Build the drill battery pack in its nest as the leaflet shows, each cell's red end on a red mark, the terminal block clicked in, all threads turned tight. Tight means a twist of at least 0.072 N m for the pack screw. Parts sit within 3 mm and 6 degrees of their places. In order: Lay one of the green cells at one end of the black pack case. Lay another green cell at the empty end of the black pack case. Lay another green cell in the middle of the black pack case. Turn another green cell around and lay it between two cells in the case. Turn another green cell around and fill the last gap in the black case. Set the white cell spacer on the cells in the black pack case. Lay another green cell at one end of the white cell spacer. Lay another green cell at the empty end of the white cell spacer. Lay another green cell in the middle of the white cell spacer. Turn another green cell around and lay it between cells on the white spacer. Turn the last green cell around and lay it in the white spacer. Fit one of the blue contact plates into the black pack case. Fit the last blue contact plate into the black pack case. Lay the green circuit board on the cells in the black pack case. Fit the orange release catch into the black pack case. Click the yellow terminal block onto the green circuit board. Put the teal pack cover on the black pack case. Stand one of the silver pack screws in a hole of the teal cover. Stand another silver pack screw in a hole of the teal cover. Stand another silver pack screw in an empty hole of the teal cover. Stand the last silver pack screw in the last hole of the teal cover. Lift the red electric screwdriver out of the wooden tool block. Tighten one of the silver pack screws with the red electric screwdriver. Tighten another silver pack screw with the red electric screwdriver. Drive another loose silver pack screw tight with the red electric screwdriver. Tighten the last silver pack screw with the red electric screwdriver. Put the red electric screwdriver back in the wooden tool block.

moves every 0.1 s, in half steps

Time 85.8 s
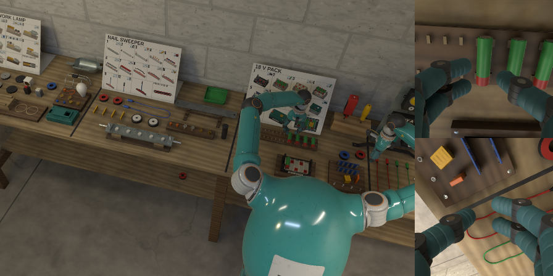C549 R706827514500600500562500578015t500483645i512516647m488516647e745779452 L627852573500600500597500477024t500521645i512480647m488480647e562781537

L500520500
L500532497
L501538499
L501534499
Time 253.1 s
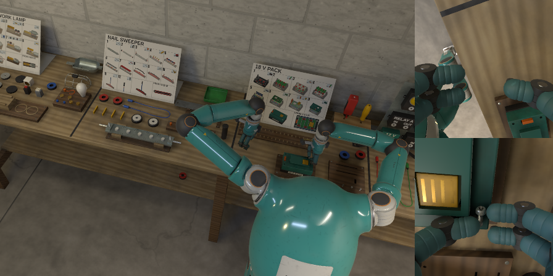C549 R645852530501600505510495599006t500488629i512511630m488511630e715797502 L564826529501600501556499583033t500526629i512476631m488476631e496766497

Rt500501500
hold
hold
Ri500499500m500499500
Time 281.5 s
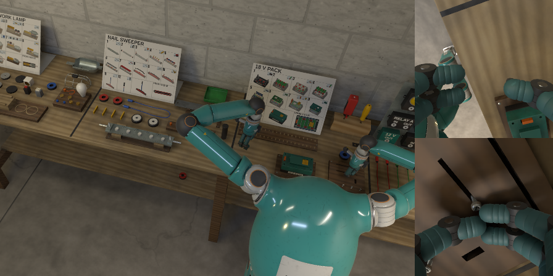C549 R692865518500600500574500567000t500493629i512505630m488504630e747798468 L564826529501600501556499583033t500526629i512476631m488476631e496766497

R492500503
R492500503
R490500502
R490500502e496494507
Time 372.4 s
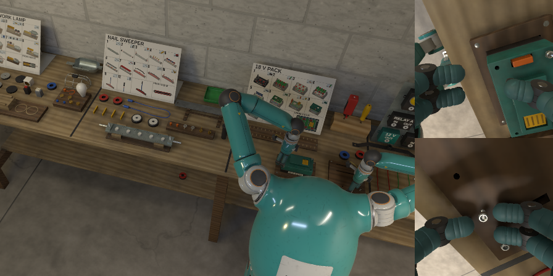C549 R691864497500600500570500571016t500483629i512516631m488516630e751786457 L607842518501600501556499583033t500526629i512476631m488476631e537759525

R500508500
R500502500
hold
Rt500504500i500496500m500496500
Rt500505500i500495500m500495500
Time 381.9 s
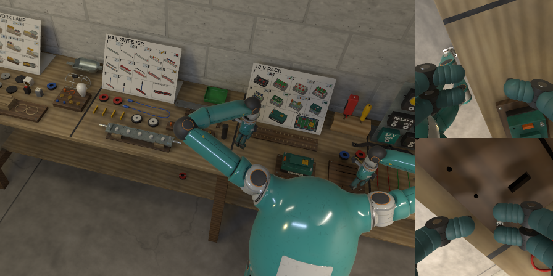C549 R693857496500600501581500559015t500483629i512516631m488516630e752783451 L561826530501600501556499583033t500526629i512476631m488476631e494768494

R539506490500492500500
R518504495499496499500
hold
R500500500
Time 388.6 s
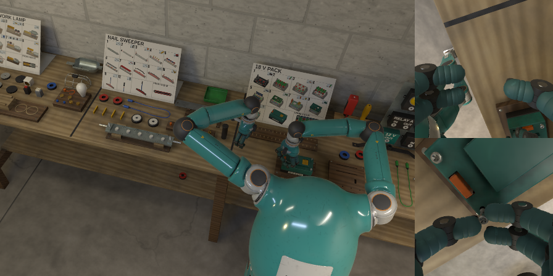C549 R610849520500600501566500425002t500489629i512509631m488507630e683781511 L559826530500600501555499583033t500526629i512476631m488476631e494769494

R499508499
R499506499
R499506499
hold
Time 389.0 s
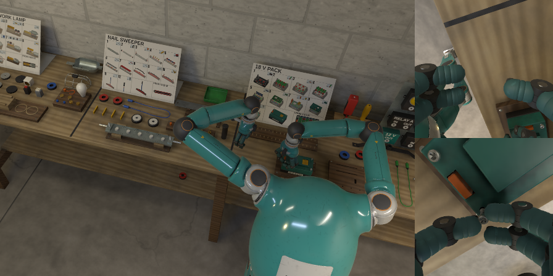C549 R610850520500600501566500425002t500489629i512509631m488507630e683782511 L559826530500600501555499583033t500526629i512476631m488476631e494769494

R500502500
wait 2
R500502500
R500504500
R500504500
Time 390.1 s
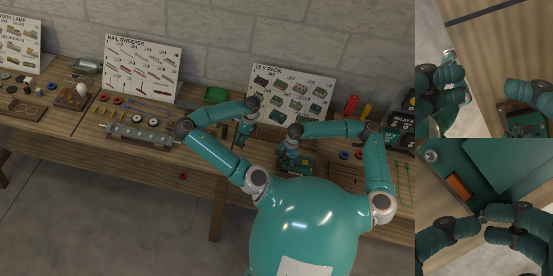C549 R610851520501600501566500425002t500489629i512509631m488507630e683782511 L559826530500600501555499583033t500526629i512476631m488476631e494769494

R500504500
R500504500
hold
R500502500
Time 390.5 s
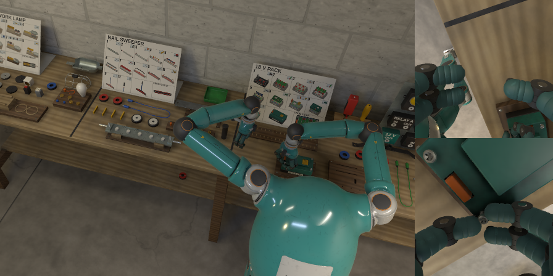C549 R610852520501600500566500425002t500489629i512509631m488507630e683783511 L559826530500600501555499583033t500526629i512476631m488476631e494769494

hold
hold
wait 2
Ri500499500
Rt500501500
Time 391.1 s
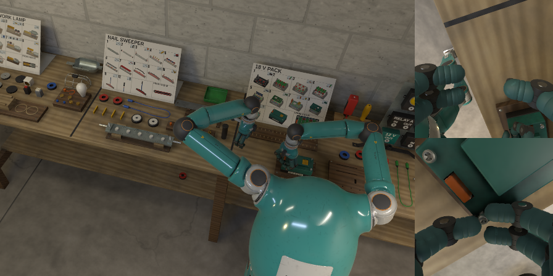C549 R610852520501600500566500425002t500489629i512509631m488507630e683783511 L559826530500600501555499583033t500526629i512476631m488476631e494769494

Rt500499500i500501500m500501500
Rt500497500i500502500m500503500
Rt500496500i500504500m500504500
Rt500495500i500505500m500505500
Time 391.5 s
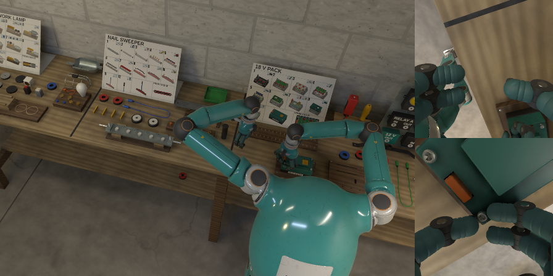C549 R610852520501600500566500425008t500486630i512512631m488510630e683783511 L559826530500600501555499583033t500526629i512476631m488476631e494769494

Rt500497500i500504499m500505500
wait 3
Rm500501500
hold
hold
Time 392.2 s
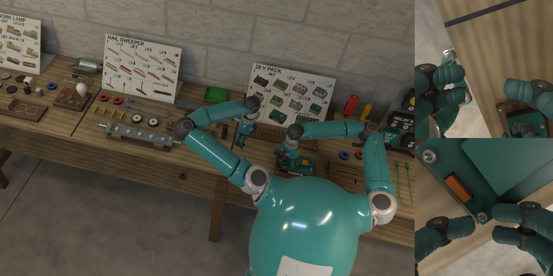C549 R610852520501600501566500425014t500484630i512515630m488515630e683783511 L559826530500600501555499583033t500526629i512476631m488476631e494769494

R500486500
R500470500
R501450501
R501436501
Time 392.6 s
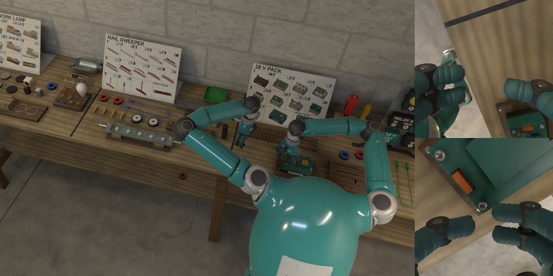C549 R610844520500600501566500425014t500484630i512515630m488515630e683780510 L559826530500600501555499583033t500526629i512476631m488476631e494769494

R500442500
R500462500
R500484500
hold
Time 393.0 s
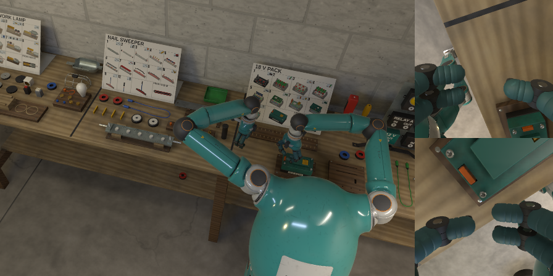C549 R610837520500600500566500425014t500484630i512515630m488515630e684775509 L559826530500600501555499583033t500526629i512476631m488476631e494769494

R500500500
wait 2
Rt500494507i500507507m500507507
Rt500477516i500525516m500525516
Rt500457517i500540517m500540517
Rt500451510i500547510m500547510
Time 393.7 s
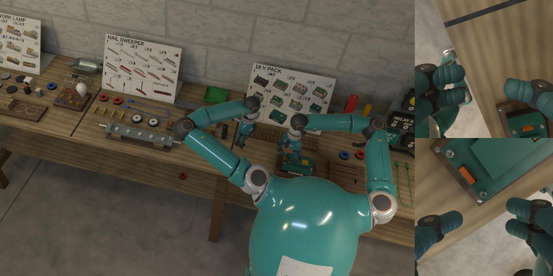C549 R610837520500600500566500425040t500471641i512529642m488528642e683775509 L559826530500600501555499583033t500526629i512476631m488476631e494769494

Rt500462501
Rt500479497i500522498m500522498
Rm500511498
hold
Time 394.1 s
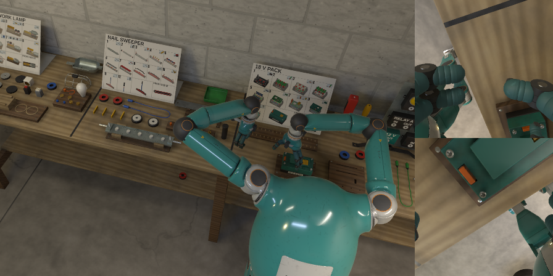C549 R610837520500600500566500425126t500426646i512572647m488572647e684775509 L559826530500600501555499583033t500526629i512476631m488476631e494769494

R500500503t500504500i500497499m500497499
R502496513504498496500t500512500i500489500m500488500
R505494529511492488500t500512500
R511490556520484478500t500510499i500490499m500490499
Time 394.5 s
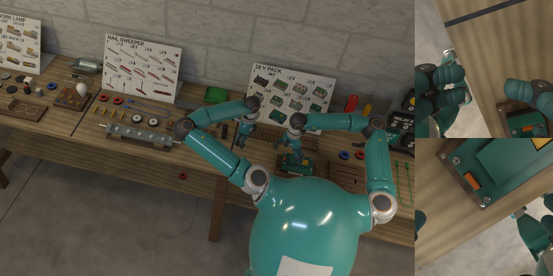C549 R611836523504600504568500427111t500435646i512564647m488564647e682774509 L559826530500600501555499583033t500526629i512476631m488476631e494769494

R516486583530478470500t500507499i500490499m500490499
R521480601540474466500t500506500i500490500m500489500e456464489
R526480611547470464500t500505500i500488500m500488500e460464488
R526478616551468465500t500506500i500488500m500488500
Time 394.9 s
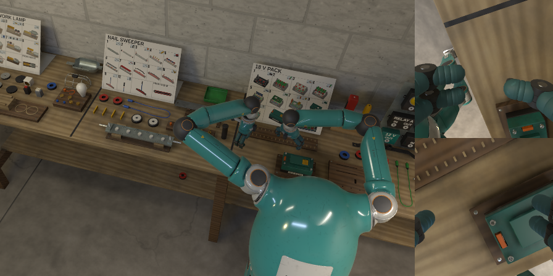C549 R616832544525591533581500441092t500443646i512552647m488552647e673767507 L559826530500600501555499583033t500526629i512476631m488476631e494768494

R526480616554468468500t500507500i500489500m500488500
R529480619557468471500t500508500i500489500m500489500
R529482613556468475500t500509500i500495500m500495500
R527484606552470479500t500509500i500495500m500496500
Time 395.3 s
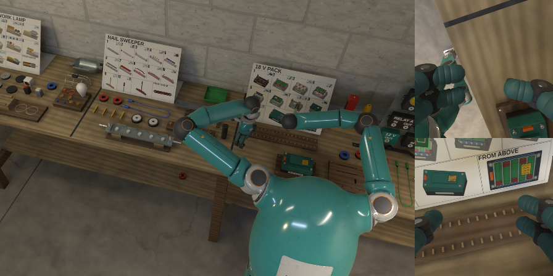C549 R622827567531568567591500458073t500450646i512540647m488540647e671765506 L559826530500600501555499583033t500526629i512476631m488476631e494768494

R522486594547474484500t500509500
R517490567535480491500t500498500m500498500
R512496541521486495500t500499500i500497500m500497500
R505498518511494497500t500501500i500499500m500499500
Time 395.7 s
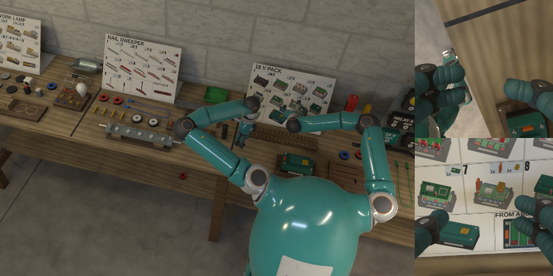C549 R627824586523541588597499475064t500456646i512537647m488537647e674767507 L559826530500600501555499583033t500526629i512476631m488476631e494768494

Rt500505500i500499500m500499500
hold
Ri500501500m500501500
Rt500502500i500499500m500499500
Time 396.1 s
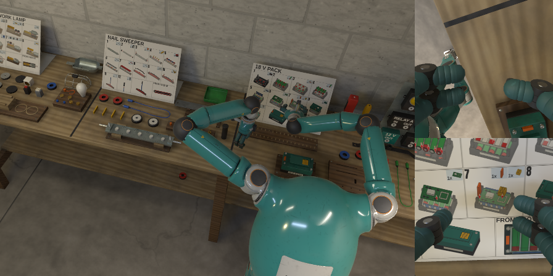C549 R627824587523539589597499475059t500460646i512537647m488537647e674768507 L559826530500600501555499583033t500526629i512476631m488476631e494768494

Rt500502500i500501500m500501500 B500498500
B500494500
B500489500
B500484500
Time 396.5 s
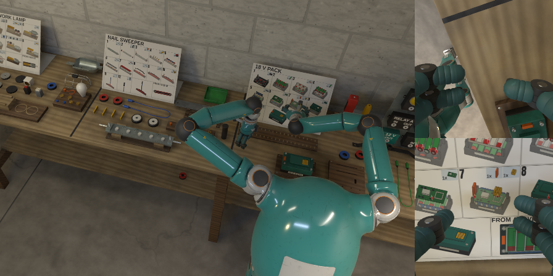C549 R629824586523539589597499475058t500462646i512537647m488537647e676768507 L562826530500600501555499583033t500526629i512476631m488476631e496768493

B500480500
B500477499
B500473499
B500470500
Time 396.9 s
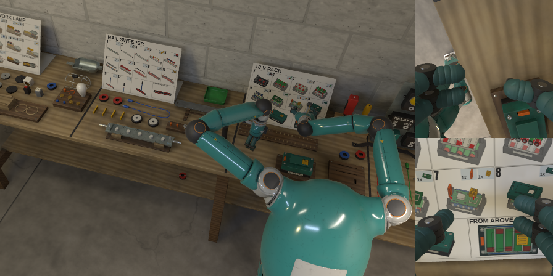C549 R639824584523539589597499475058t500462646i512537647m488537647e686768505 L571826528500600501556499583033t500526629i512476631m488476631e506768491

B500468500
B499466500
B499464499
B500463499
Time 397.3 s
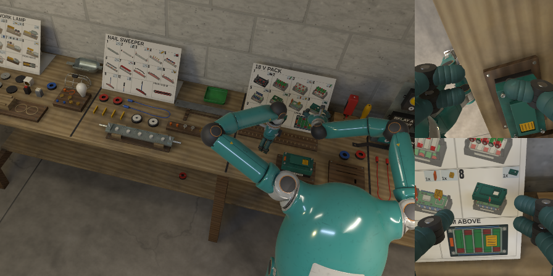C549 R653824581523539589597499475058t500462646i512537647m488537647e700768501 L586826524500600501556499583033t500526629i512476631m488476631e520768488

B500462500
B500462500
B500463499
B500464499
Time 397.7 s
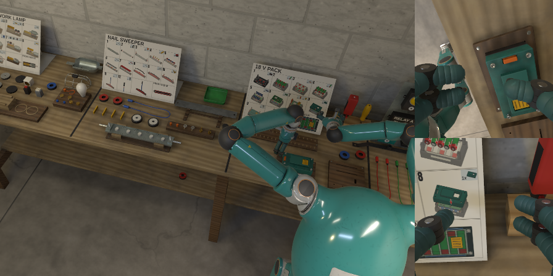C549 R670824577523539589597499475058t500462646i512537647m488537647e716768497 L602826521500600501556499583033t500526629i512476631m488476631e536768484

B500466500
B500469500
B500471500
B500474500
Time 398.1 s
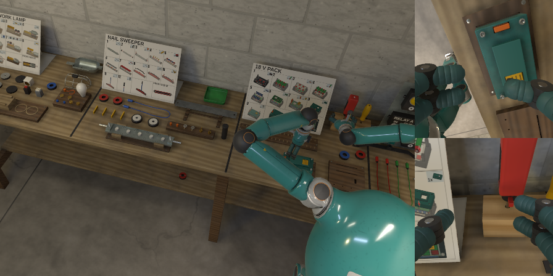C549 R685824573523539589597499475058t500462646i512537647m488537647e730768494 L617826517500600501556499583033t500526629i512476631m488476631e550768481

B500478500
B499481499
B499485499
B500490500
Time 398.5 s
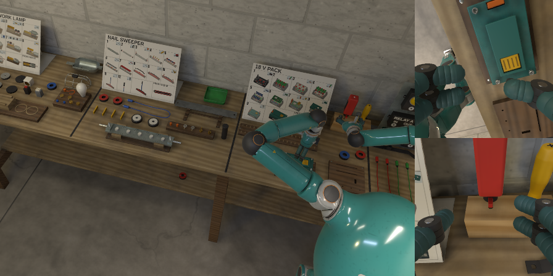C549 R692824571523539589597499475058t500462646i512537647m488537647e738768492 L625826515500600501556499583033t500526629i512476631m488476631e558768479

B500495500
hold
hold
hold
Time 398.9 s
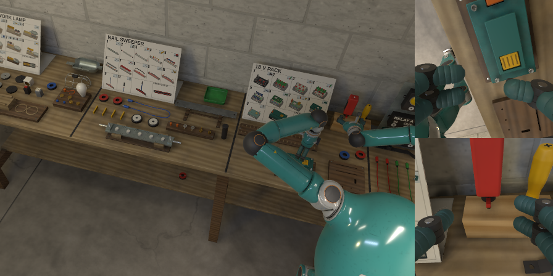C549 R693824571524539589597499475058t500462646i512537647m488537647e740768492 L625826515500600501556499583033t500526629i512476631m488476631e560768479

hold
hold
R503506508
R508512521500502500500
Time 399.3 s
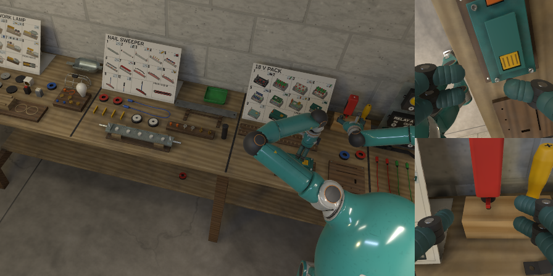C549 R693824572524539589597499475058t500462646i512537647m488537647e739768492 L625826515500600501556499583033t500526629i512476631m488476631e560768479

R516520539500504500500
R519526553500504500500
R519524559500504500500
R518518557
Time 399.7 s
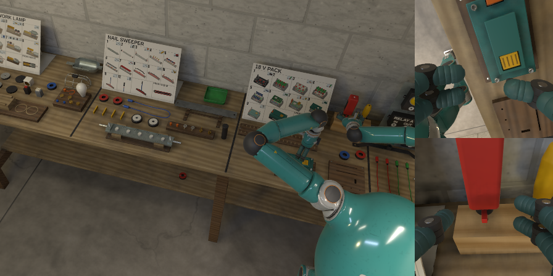C549 R698829584527539588596499471058t500462646i512537647m488537647e738775494 L625826515500600501556499583033t500526629i512476631m488476631e560768479

R515512552
R513508548
R512504541
R508502529
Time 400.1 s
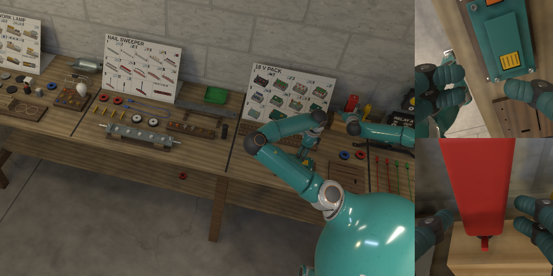C549 R701830593527539588596499471058t500462646i512537647m488537647e736781495 L625826515500600501556499583033t500526629i512476631m488476631e560768479

R503502514
hold
hold
Rt500504500i500496500m500496500
Rt500505500i500495500m500495500
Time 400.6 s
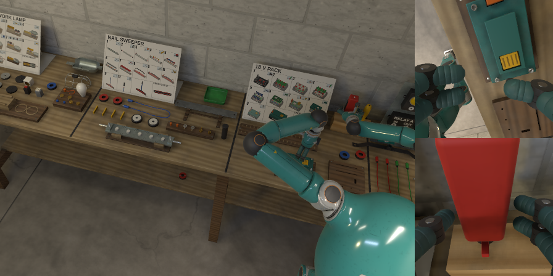C549 R701831594526539588596499472055t500463646i512536647m488536647e736782495 L625826515500600501556499583033t500526629i512476631m488476631e560768479

Rt500505500i500495500m500495500
Rt500505500i500495500m500495500
Rt500505500i500495500m500495500
Rt500506500i500495500m500495500
